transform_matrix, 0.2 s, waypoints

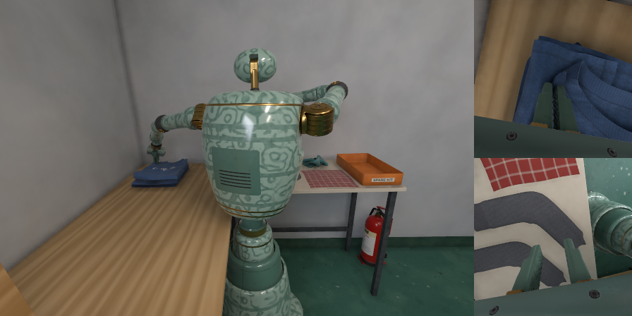R 459 -51 1058, -8 -11 -99, -92 -38 12, 30. L 309 830 868, 14 33 -94, 43 -87 -24, 4. Base. Camera -804 -314 1357, 86 40 -31, 41 -91 -4
right matrix: 0.391 -0.917 -0.079 0.459 -0.918 -0.382 -0.108 -0.051 0.069 0.115 -0.991 1.058; gripper: 0.030
left matrix: 0.893 0.427 0.140 0.309 0.366 -0.872 0.325 0.830 0.261 -0.239 -0.935 0.868; gripper: 0.004
base: 0.000 0.000 0.000

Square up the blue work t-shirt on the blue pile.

right matrix: 0.391 -0.917 -0.079 0.459 -0.918 -0.382 -0.109 -0.051 0.069 0.115 -0.991 1.058
left matrix: 0.894 0.427 0.140 0.309 0.365 -0.872 0.325 0.831 0.261 -0.239 -0.935 0.868; gripper: 0.005
